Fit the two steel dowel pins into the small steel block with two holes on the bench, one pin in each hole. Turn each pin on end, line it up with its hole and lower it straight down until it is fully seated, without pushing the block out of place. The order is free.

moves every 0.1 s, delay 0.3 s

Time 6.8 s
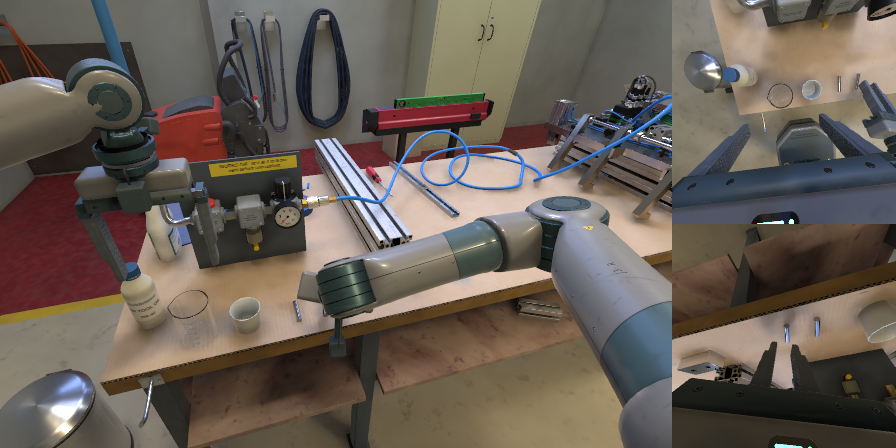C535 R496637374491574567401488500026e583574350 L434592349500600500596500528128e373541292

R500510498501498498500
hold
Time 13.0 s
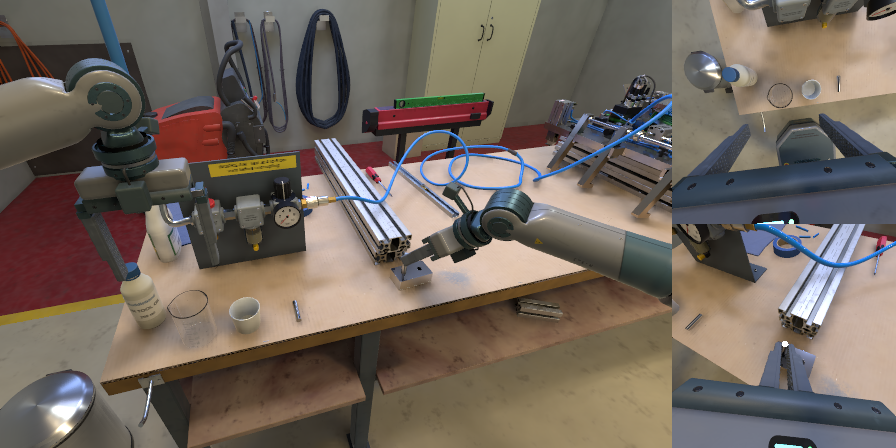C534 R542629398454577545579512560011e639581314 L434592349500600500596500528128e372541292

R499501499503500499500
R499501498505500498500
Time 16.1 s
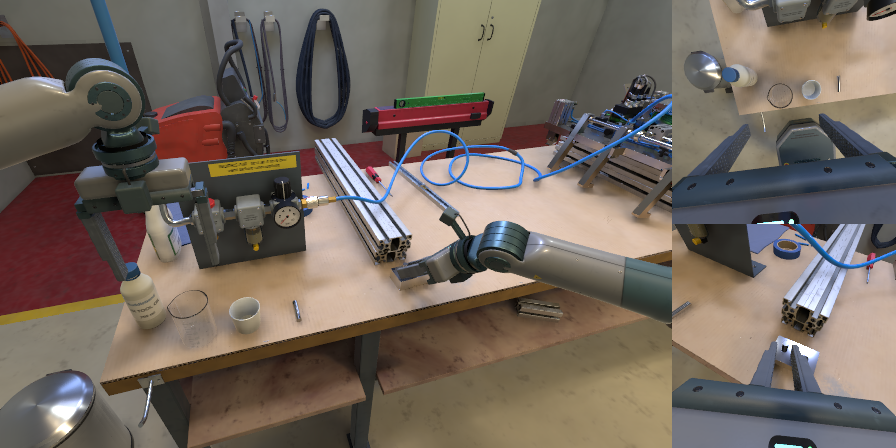C535 R542635395457571555579500562026e641584309 L434592349500600500596500528128e372541292

R470485478514467470500e478495528
R466488480515466469500e473497532
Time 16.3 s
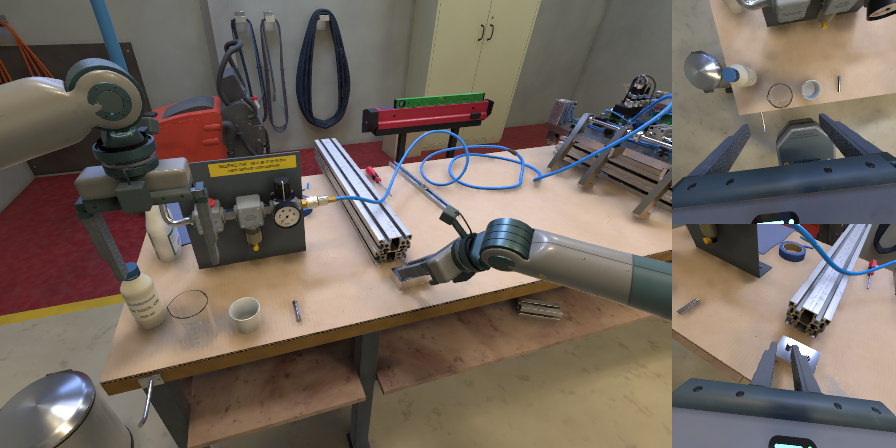C534 R540631391458573554572490569026e641583310 L434592349500600500596500528128e372541292

R465490482515466469500e470497534
R464492482515466468500
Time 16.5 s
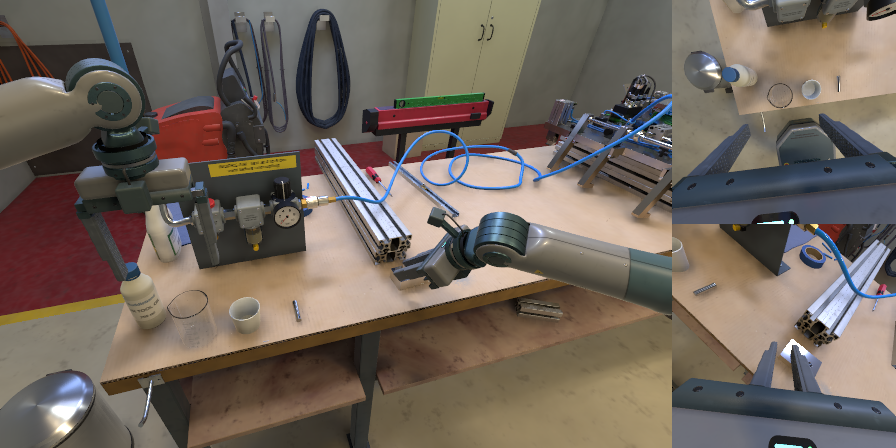C534 R535628387460575553554473579026e638582314 L434592349500600500596500528128e372541292

R463493484515466468500
R461495485515465468500
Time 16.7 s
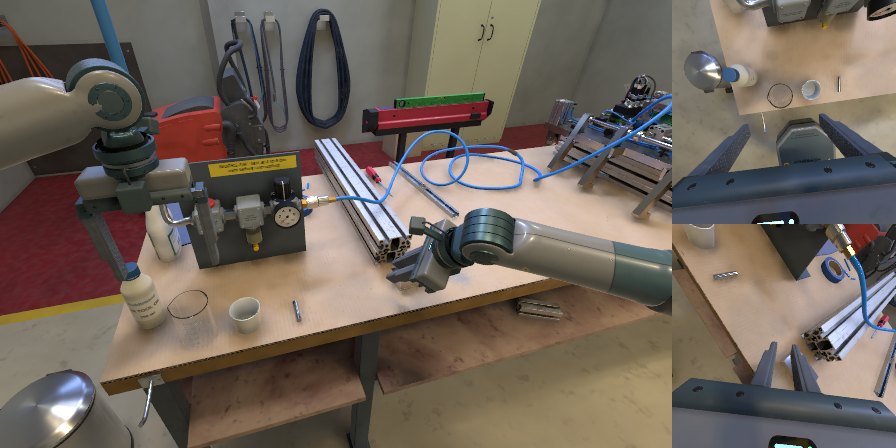C534 R530627384464577552531457585026e633581319 L434592349500600500596500528128e373541292

R460496485515465469500
R460498486515466469500
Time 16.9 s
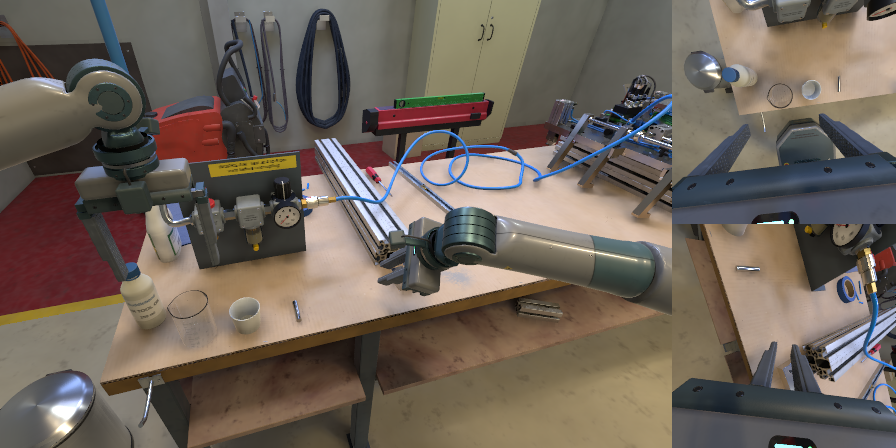C534 R524626381468579553505446584026e627581325 L434592349500600500596500528128e373541292

R460500486515466469500
R459502487515466469500
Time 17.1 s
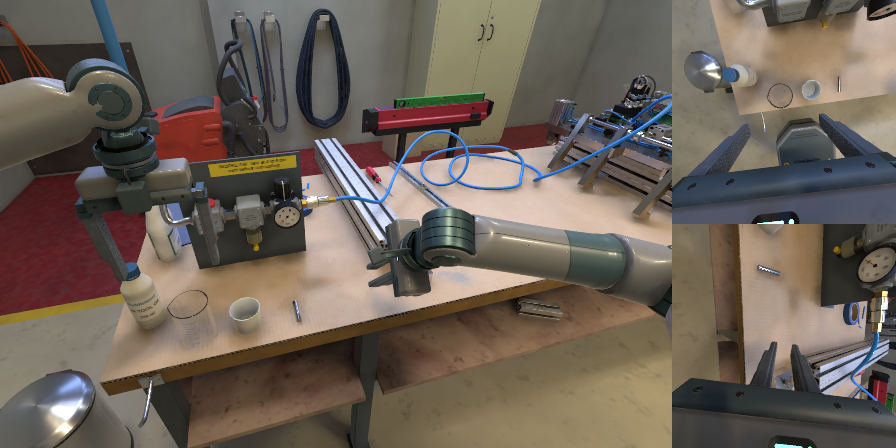C535 R517625379471580553478440577026e620581331 L434592349500600500596500528128e373541292

R458504487515466469500e446489530
R458506487515466469500e445486528
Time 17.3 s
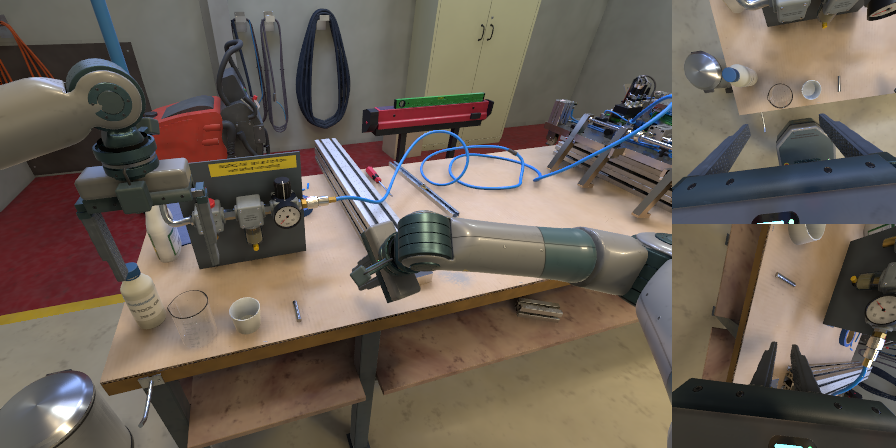C535 R510625377475579555453440565026e612580337 L434592349500600500596500528128e373541292

R459508488516465469500e444486524
R460512489516465469500
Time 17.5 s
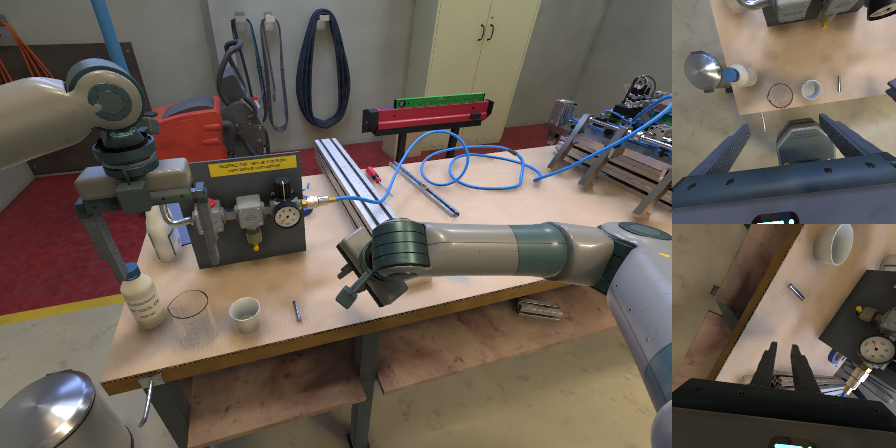C535 R503626375478579558431446548026e603579342 L434592349500600500596500528128e373541292

R462515490515466469500
R466519491514468471500
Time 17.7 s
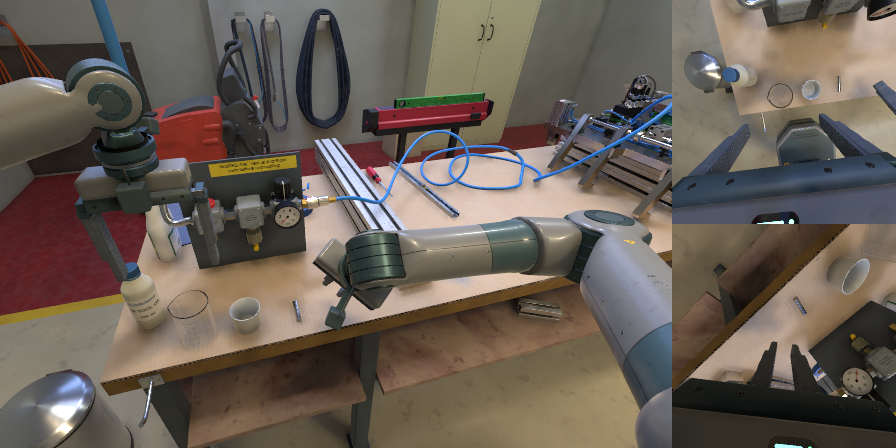C535 R496628373480577561414456527026e593576346 L434592349500600500596500528128e373541292

R471521493513472474500
R477523495510479480500
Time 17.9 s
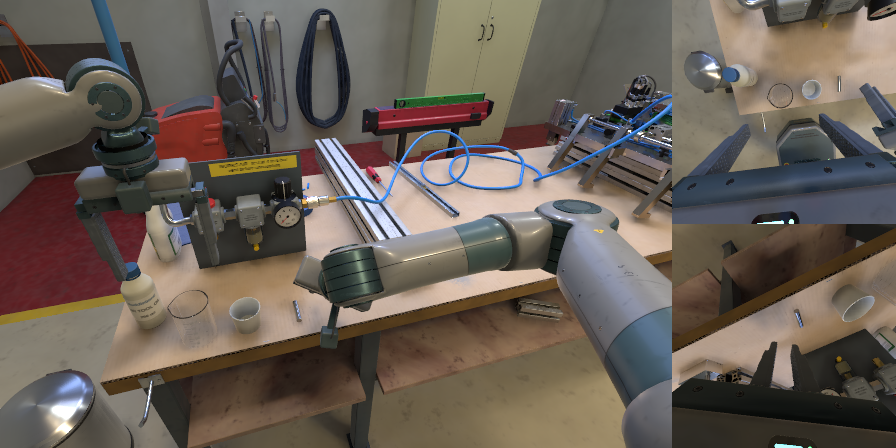C535 R490630371481575564404471505026e584574349 L434592349500600500596500528128e373541292

R483524497506486487500
R489522499
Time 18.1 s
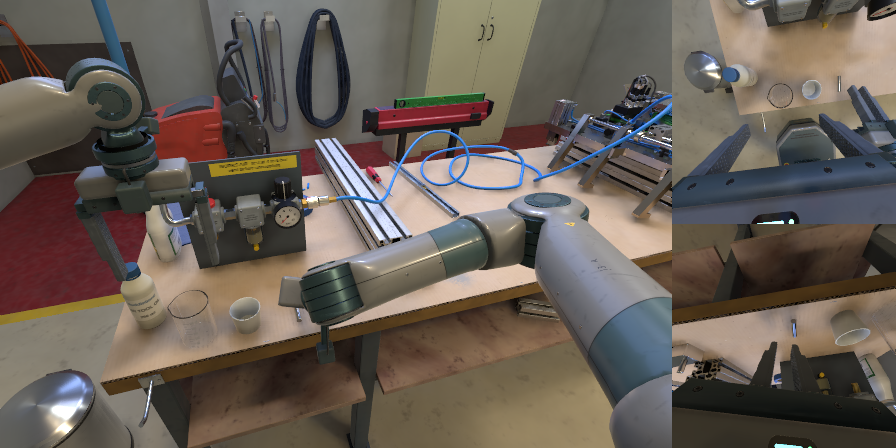C535 R485634370481572566402488486026e577573351 L434592349500600500596500528128e373541292

R495518500501497498500
R498511499
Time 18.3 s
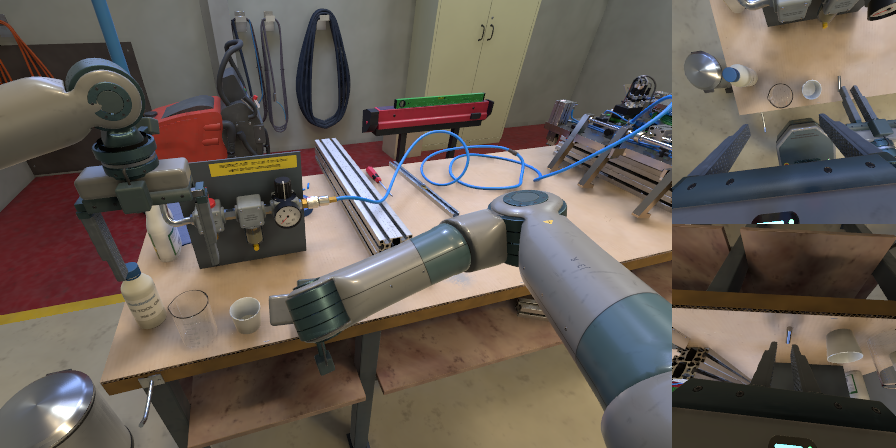C535 R481638370482571568403498476026e572574352 L434592349500600500596500528128e373541292

hold
hold
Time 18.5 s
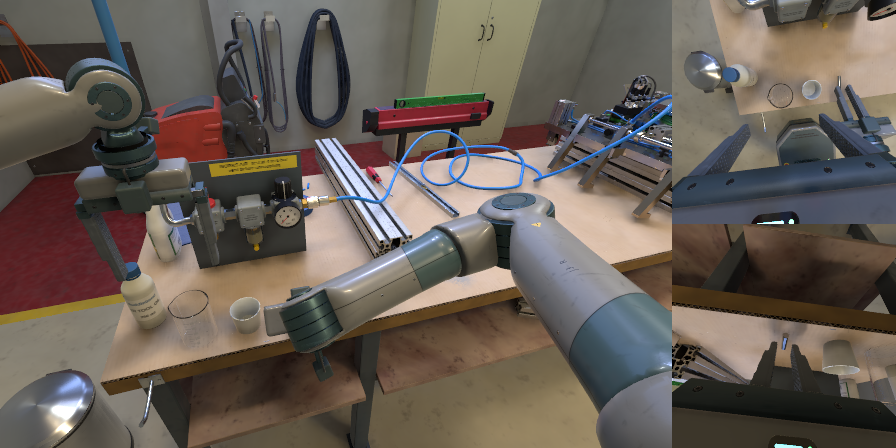C535 R480642370481571568404500474026e570575352 L434592349500600500596500528128e373541292

hold
hold
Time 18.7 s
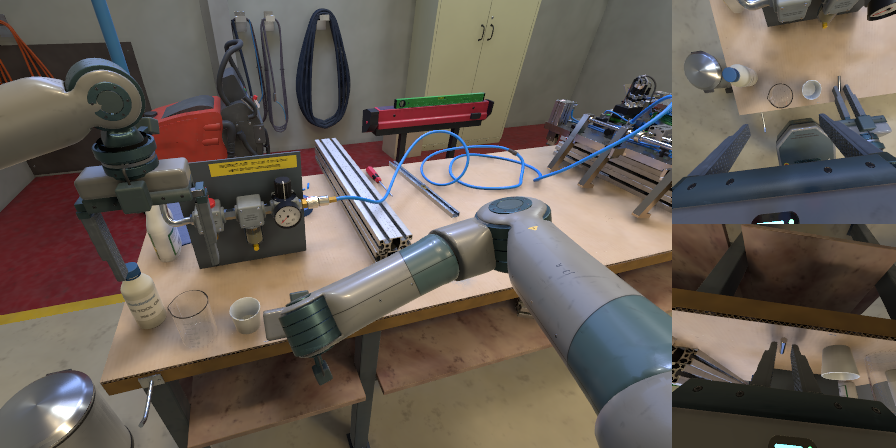C535 R480643370481571568404500473026e570576352 L434592349500600500596500528128e373541292

hold
R501500500
R502500500
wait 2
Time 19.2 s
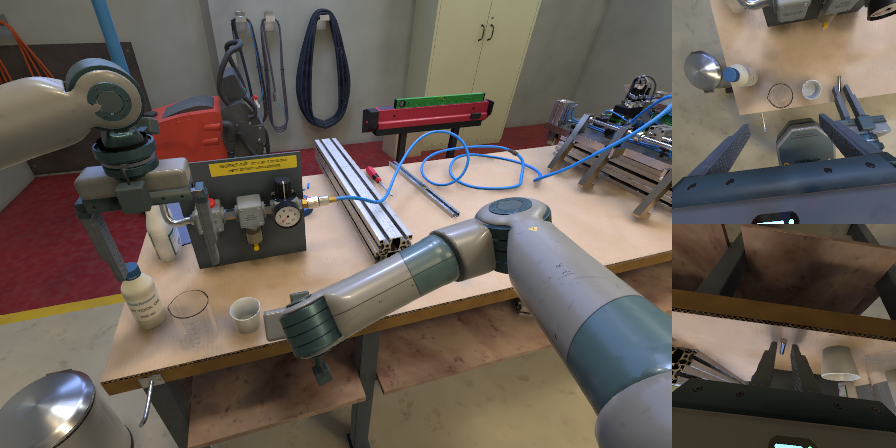C535 R480643370481571568404500473026e570576352 L434592349500600500596500528128e373541292

hold
R501500499500499500497
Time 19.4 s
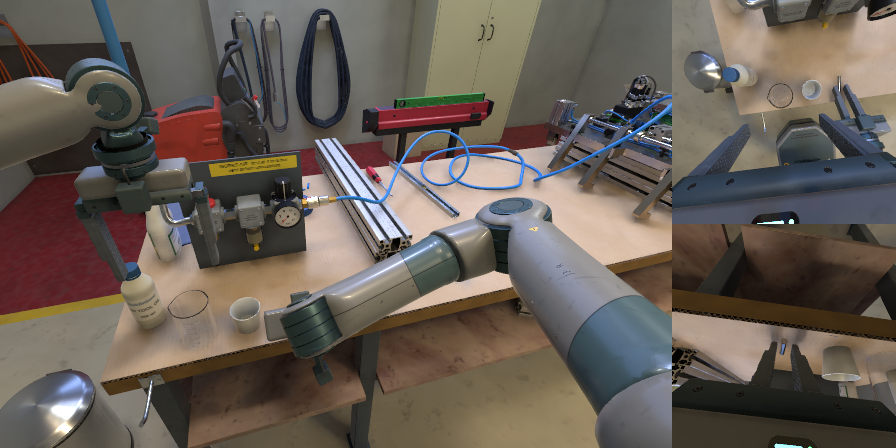C535 R480643370481571568404500473026e570576352 L434592349500600500596500528128e373541292

R501502498500498500493
hold
R500501498500499500481
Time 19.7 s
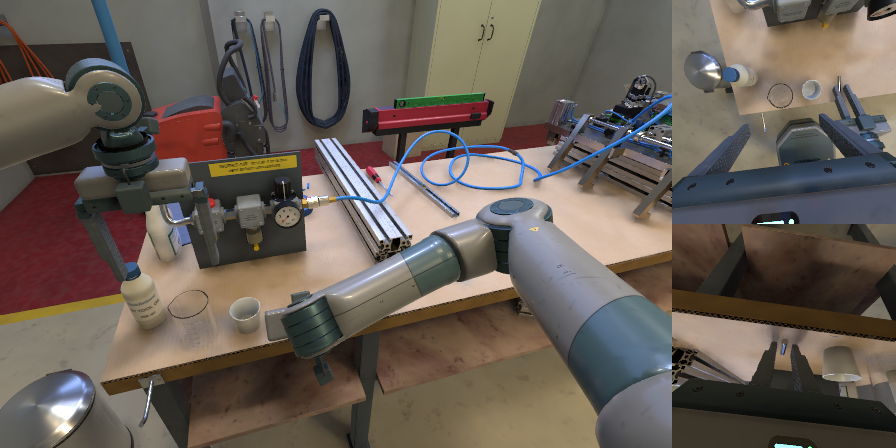C535 R480643370481571568404500473026e571576352 L434592349500600500596500528128e373541292

hold
hold
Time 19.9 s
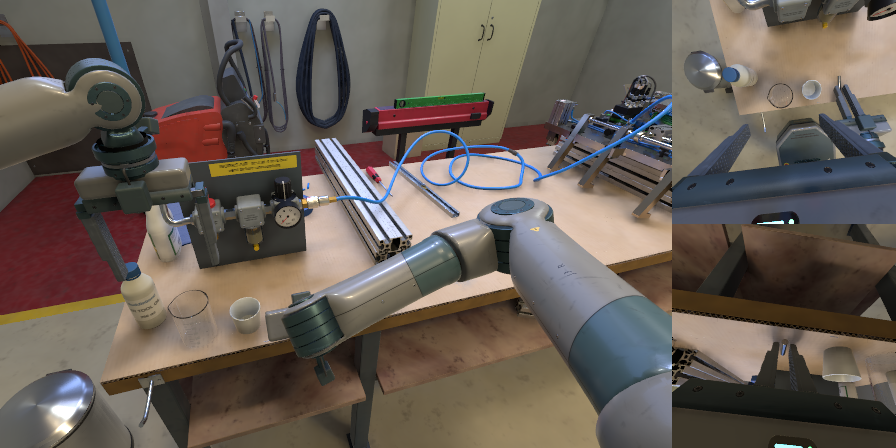C535 R480644370480571568404500472019e571577351 L434592349500600500596500528128e373541292

hold
R501498499
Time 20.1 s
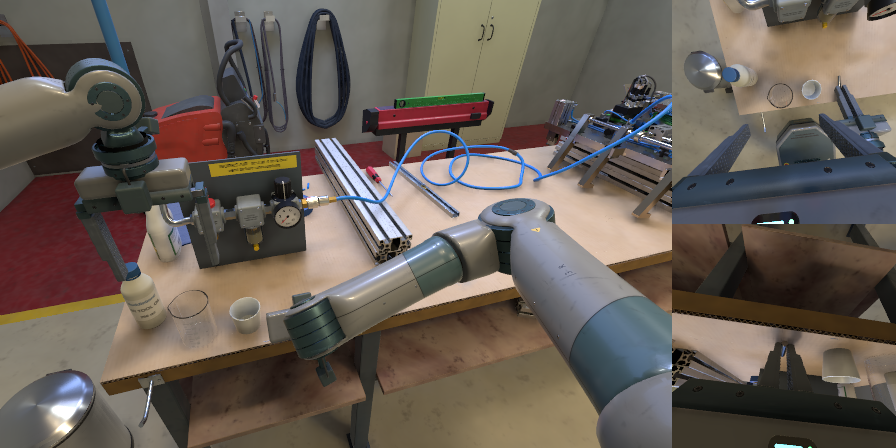C535 R480644370480571568404500472011e571577351 L434592349500600500596500528128e373541292

R501490500499501501500
R502480500498504504500
R505468502495512510500
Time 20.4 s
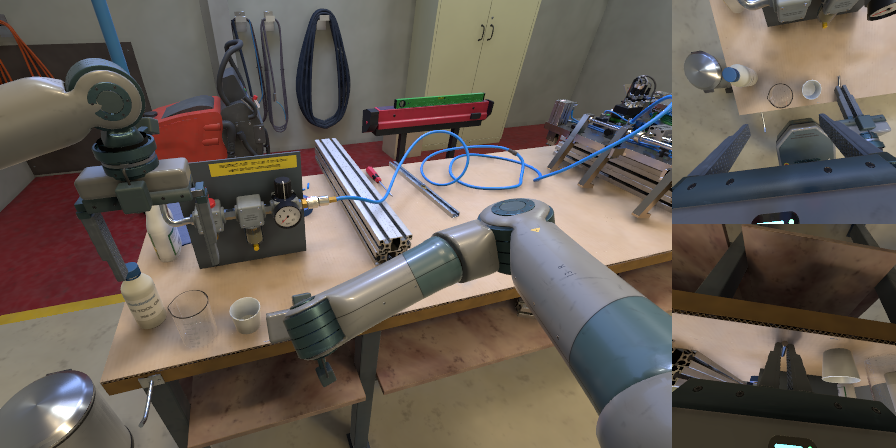C535 R480644370480571568404500472011e571577351 L434592349500600500596500528128e373541292

R510459504491521517500
R518453507487530523500
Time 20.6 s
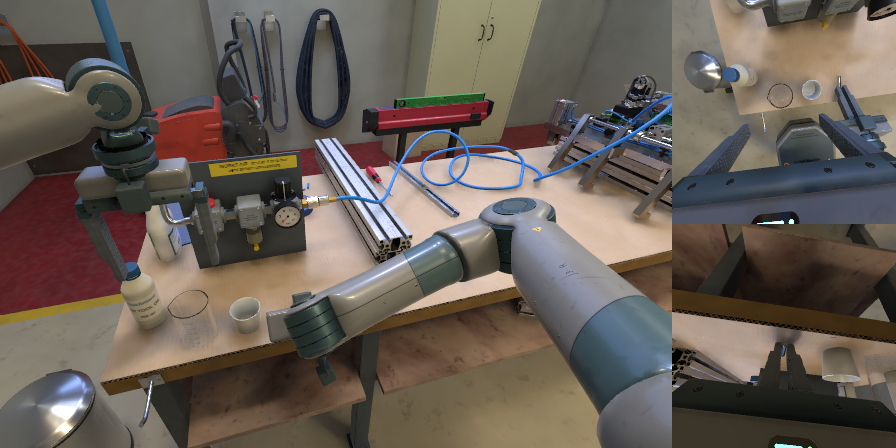C535 R480642370480571567404498473011e572575351 L434592349500600500596500528128e373541292

R525451509485534527500
R533453512484537529500
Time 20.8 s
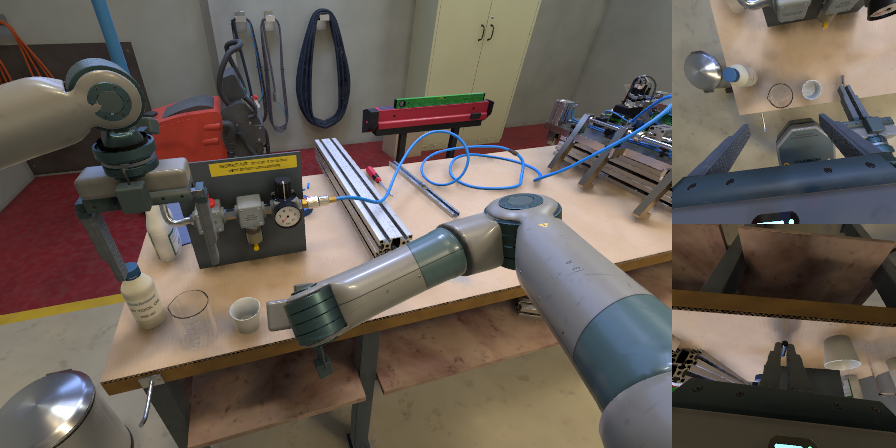C535 R482635370481573566402489483011e574574352 L434592349500600500596500528128e373541292

R538457515484537530500
R543463517484538530500
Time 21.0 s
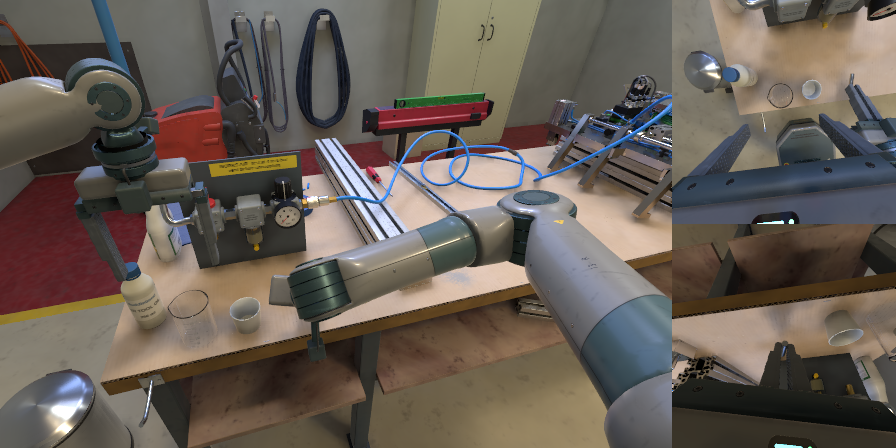C535 R485627372482576563403474504011e579572351 L434592349500600500596500528128e373541292

R547468519484538530500
R550474520484538530500
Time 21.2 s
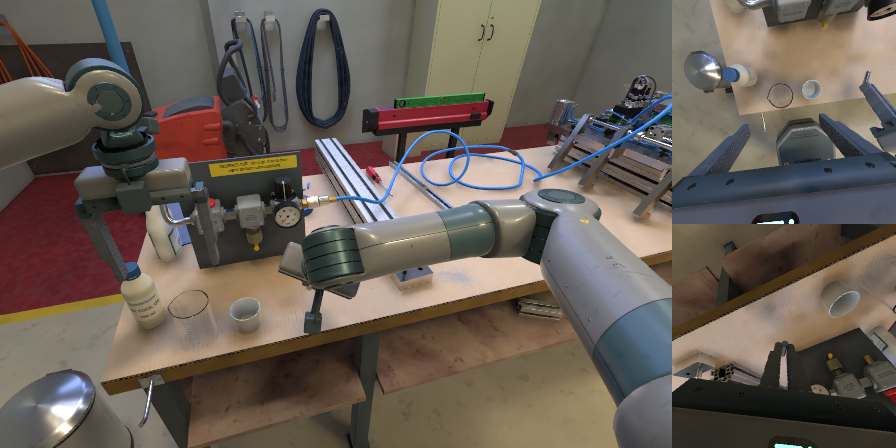C535 R491620374482579559413460528011e586571349 L434592349500600500596500528128e373541292

R552480520484538530500
R553486521484538530500
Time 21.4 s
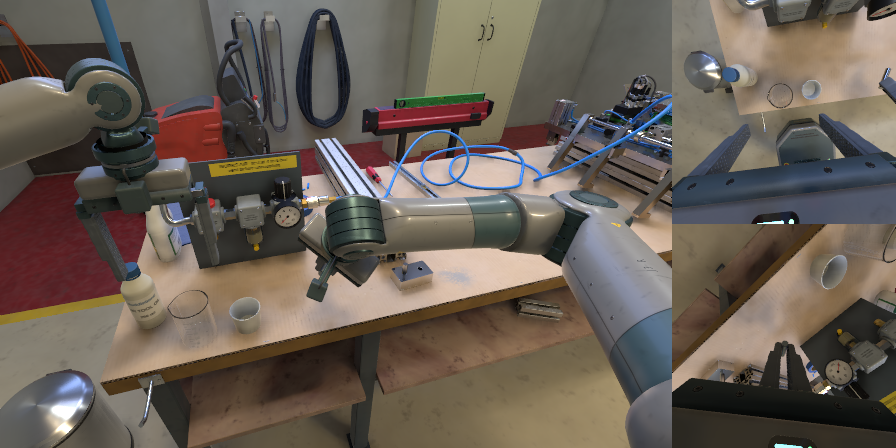C535 R499614378481581555430450550011e595571346 L434592349500600500596500528128e373541292

R554492521484537530500e554505467
R554497522485537530500
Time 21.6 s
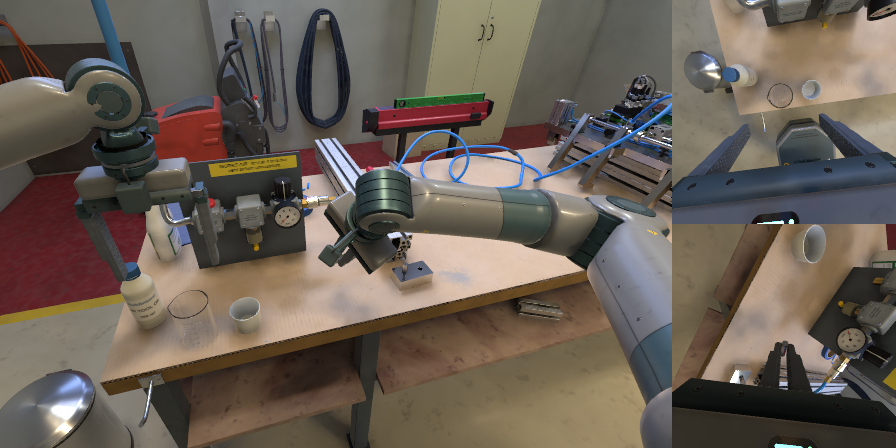C535 R507611381479583552453445569011e605572342 L434592349500600500596500528128e373541292

R554502522485538530500
R552508521484538530500
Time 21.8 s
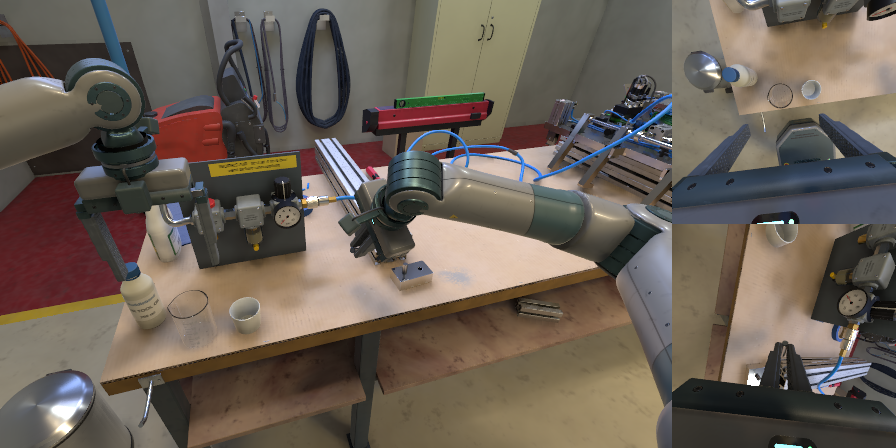C535 R516609385475584548479447582011e614573337 L434592349500600500596500528128e373541292

R551513521484538530500
R549519520484537530500
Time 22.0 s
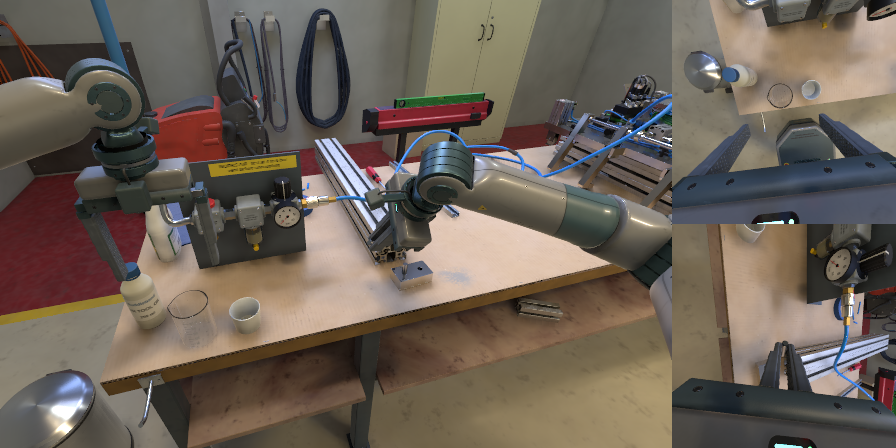C535 R525609389471584547507453588011e623574331 L434592349500600500596500528128e373541292

R546523519485537529500
R540526517486534527500
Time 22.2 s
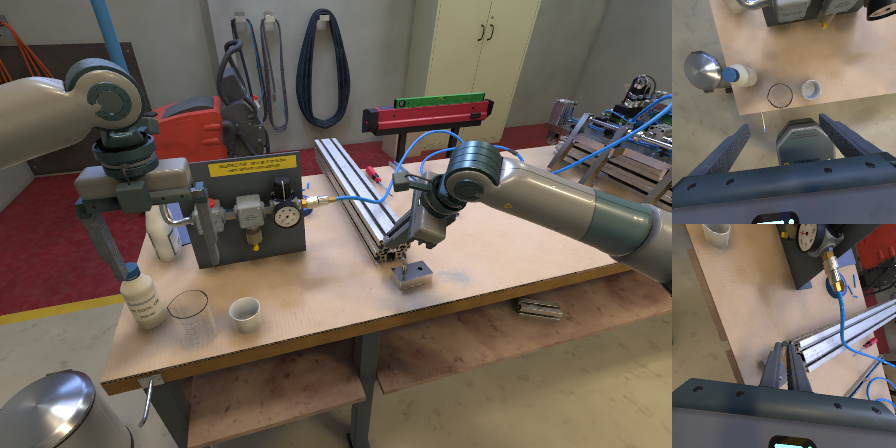C535 R534612393466583545534466588011e630575324 L434592349500600500596500528128e372541292

R534526514487531524500
R525524510490524519500
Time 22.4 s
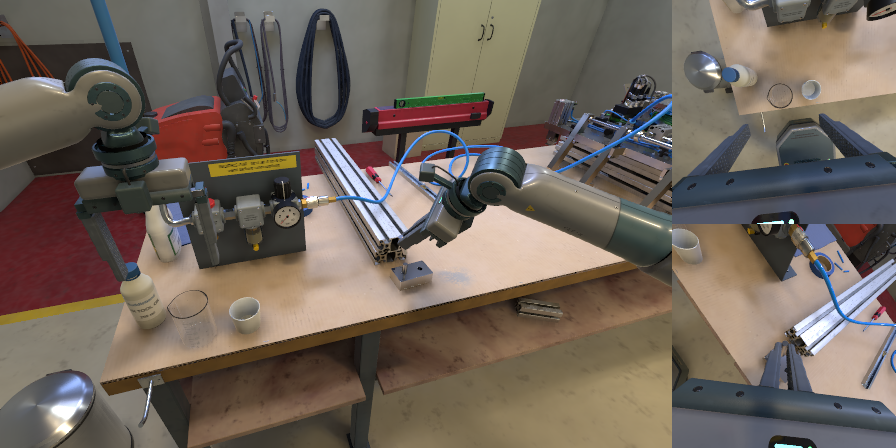C535 R542615396462581545557482580011e636577318 L434592349500600500596500528128e372541292

R518520507493518514500
R510513504496510508500
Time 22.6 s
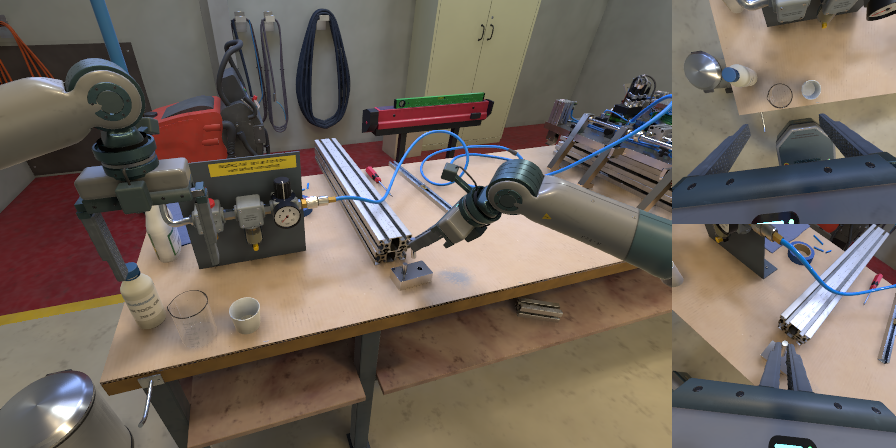C534 R548620399459579546573498569011e640578313 L434592349500600500596500528128e372541292

R505506501
hold
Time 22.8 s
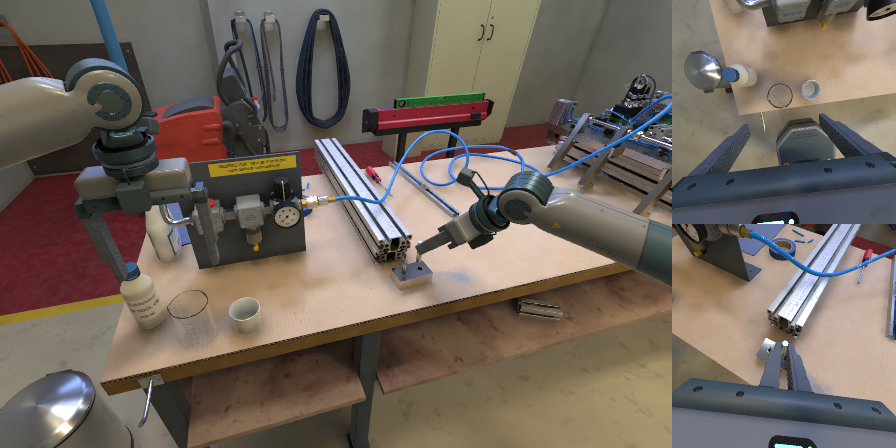C535 R552624401457577547580509559011e642579310 L434592349500600500596500528128e372541292

R500499499500501500500
hold
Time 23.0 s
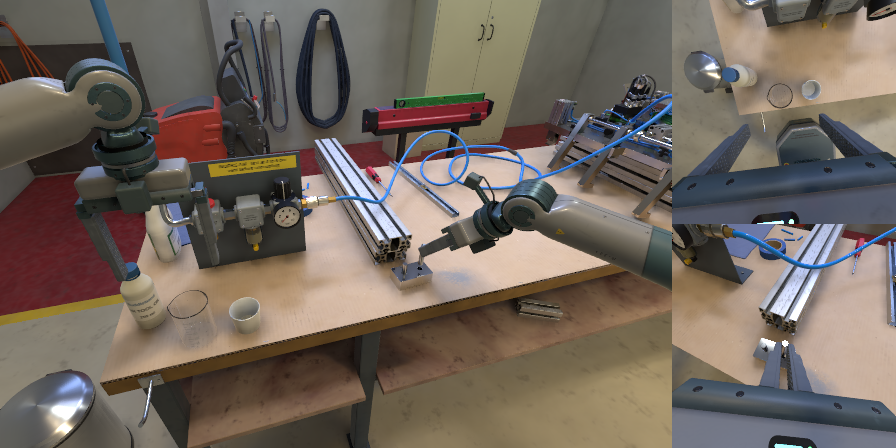C534 R553626401456576547582512556011e642579309 L434592349500600500596500528128e372541292

hold
hold
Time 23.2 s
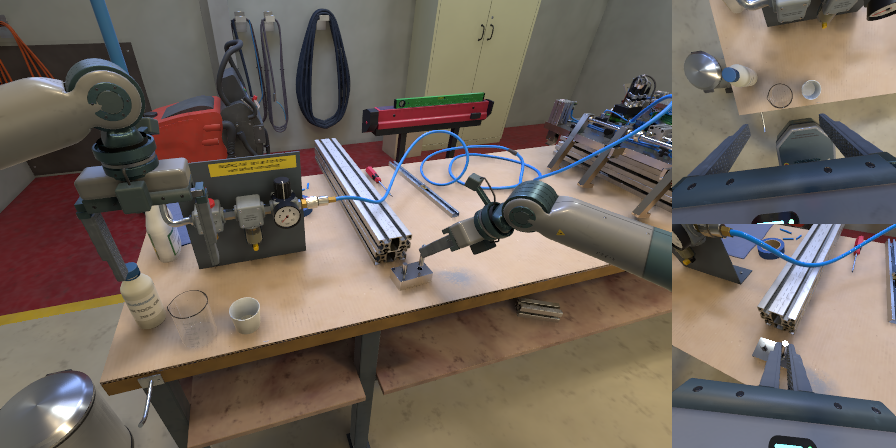C534 R553626401456576547582513556011e643579309 L434592349500600500596500528128e372541292

R498502498
R497505497501499500500
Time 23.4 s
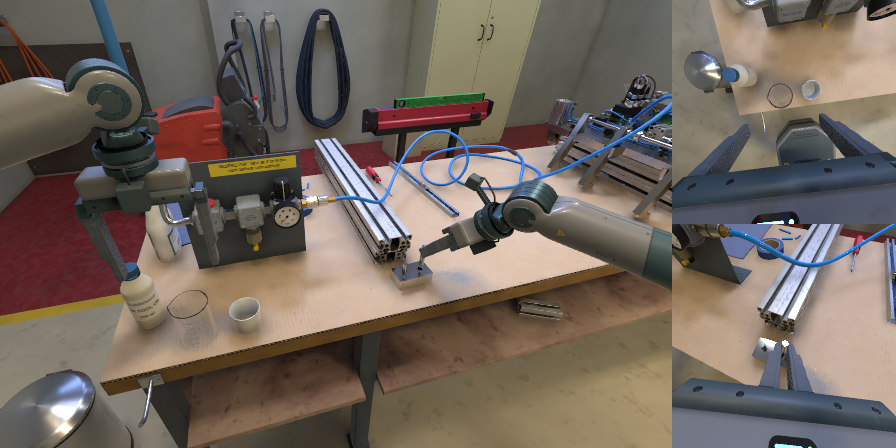C534 R553626401456576547582513555011e643579309 L434592349500600500596500528128e372541292

R498507497
R499506498
R500505499e499500501
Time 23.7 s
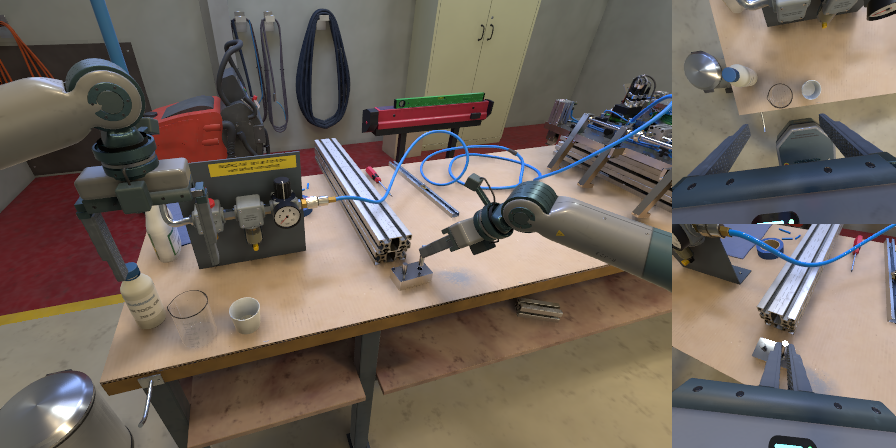C534 R553627401456576547582513556011e643580309 L434592349500600500596500528128e372541292

R500504500
R499502501
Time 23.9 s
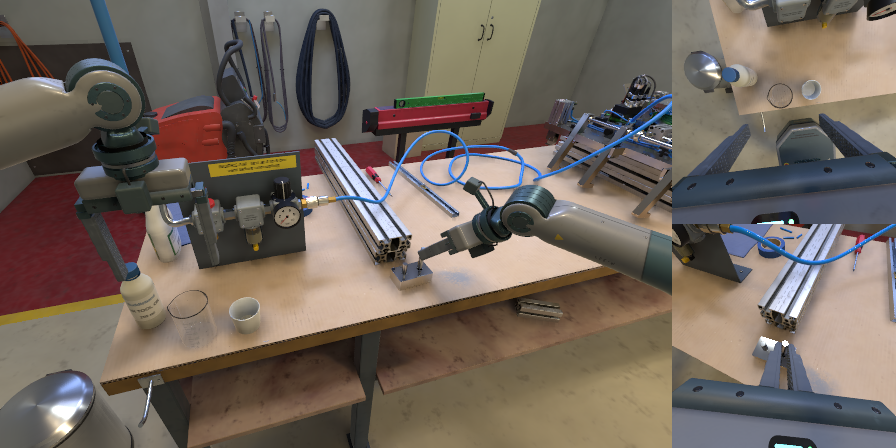C534 R553628401456576548582512556011e643580309 L434592349500600500596500528128e372541292

R499502501
R500502501500500500500
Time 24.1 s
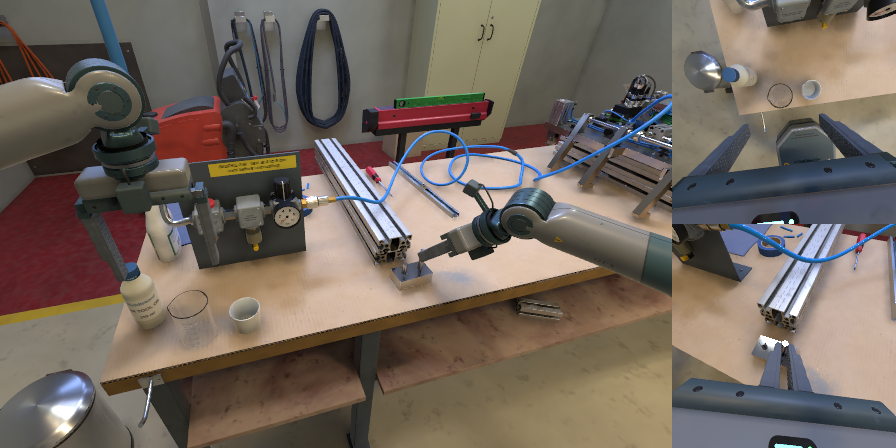C534 R553629401456576548582512556011e643580309 L434592349500600500596500528128e372541292

R501503500
hold
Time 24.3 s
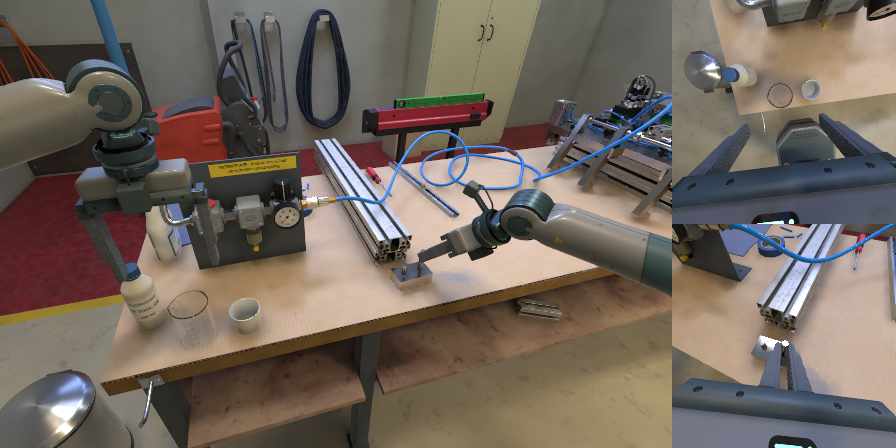C534 R553630402456576548582512556011e643580309 L434592349500600500596500528128e372541292

R500503499501500499500
R499502498503500498500
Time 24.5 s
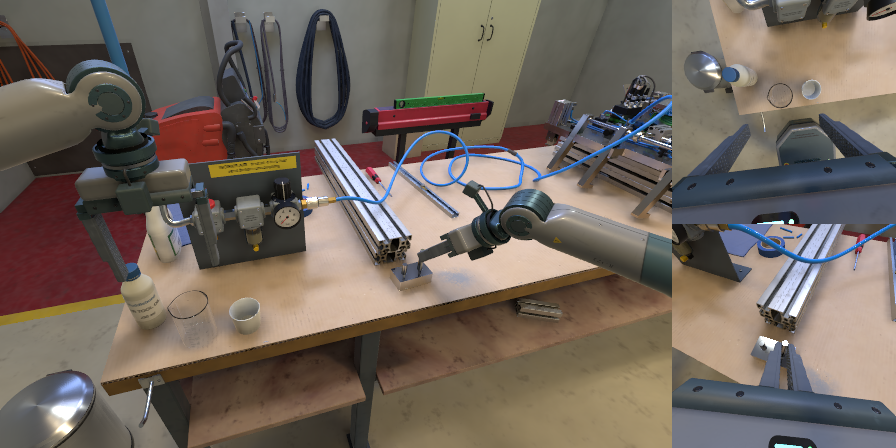C534 R553630402455576548582513556011e643580309 L434592349500600500596500528128e372541292

R499502497505500498500
R499502496506500497500
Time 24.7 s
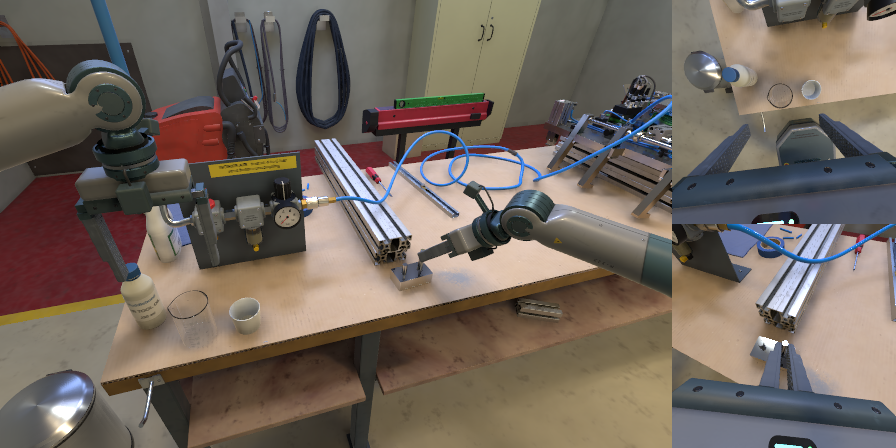C534 R553630402455575548582513556011e643580309 L434592349500600500596500528128e372541292

R499502496507500497500
R498504495507500497500
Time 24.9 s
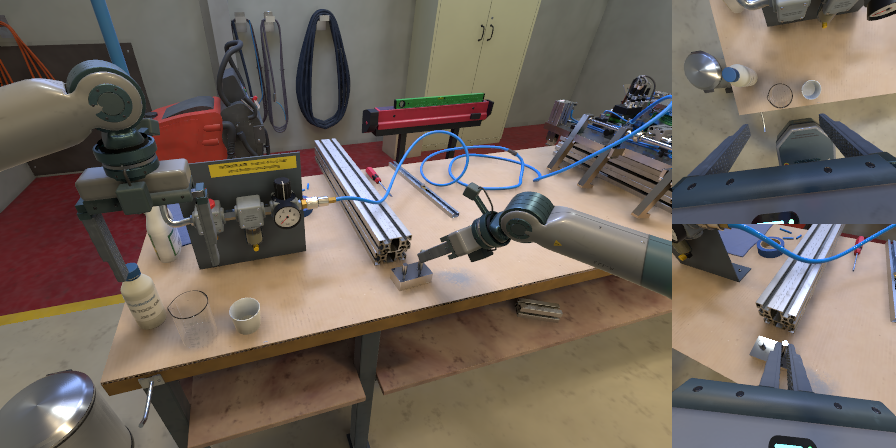C534 R553630402456575550582510556011e643580308 L434592349500600500596500528128e372541292

R498504495507500497500
hold
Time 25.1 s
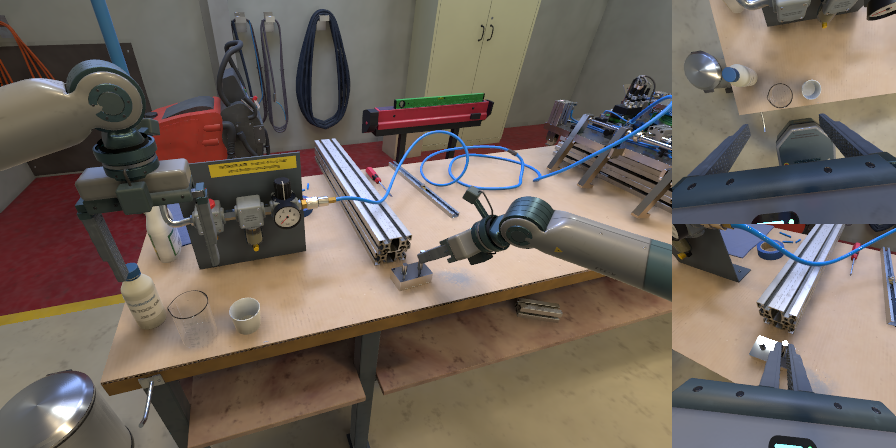C534 R553630401457573554582506557011e644580307 L434592349500600500596500528128e372541292

hold
hold
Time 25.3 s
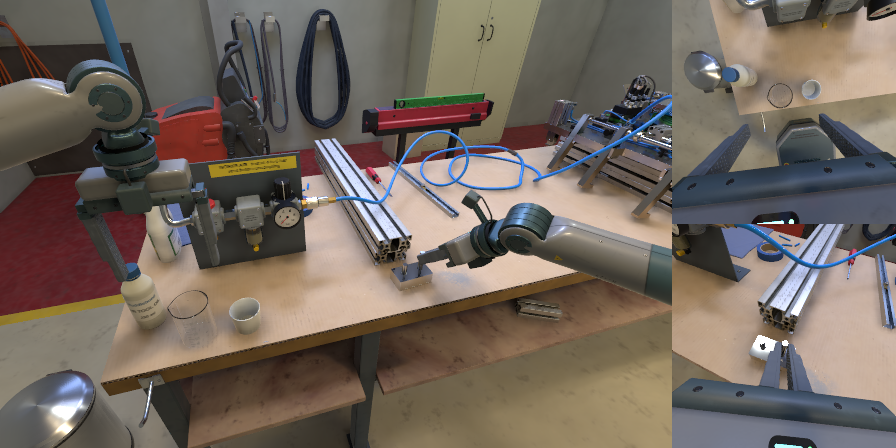C534 R552631401459571557582502557011e644581306 L434592349500600500596500528128e372541292

hold
R499503498
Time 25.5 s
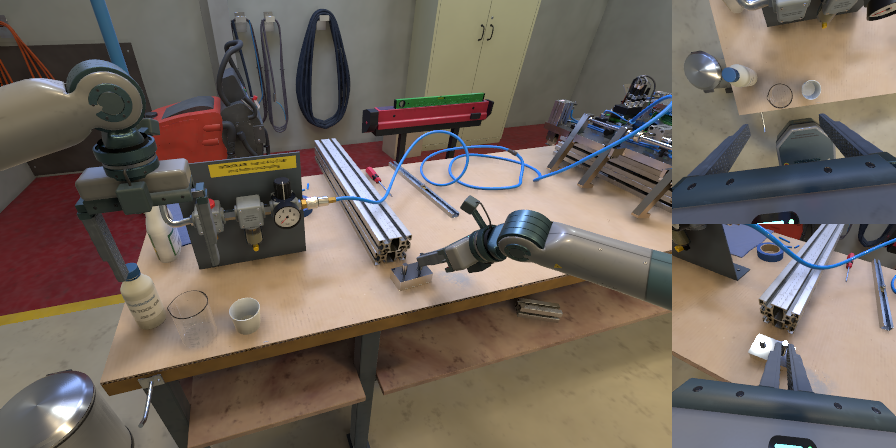C535 R552632400459570558582501557011e644581306 L434592349500600500596500528128e372541292

R499507498
R499510499
R499510499
